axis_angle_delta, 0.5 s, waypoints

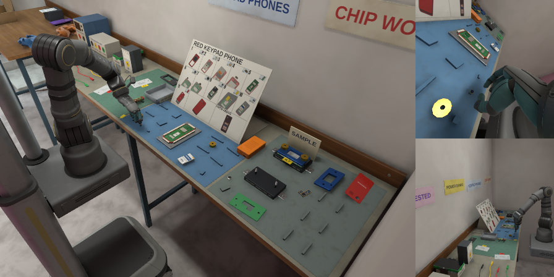R 304 26 31, 7 0 -100, -8 -100 0, 9, tips 15 24 90, 14 55 92, 6 37 62. Base. Camera -145 -841 704, 54 55 -63, 72 -70 1

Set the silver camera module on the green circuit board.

position: 1.1 -0.1 -1.9; rotation: -0.05 -0.01 -1.00 0.5; gripper: 0.9; thumb: 0.0 0.0 0.0; index: 0.0 0.0 0.0; middle: 0.0 0.0 -0.1
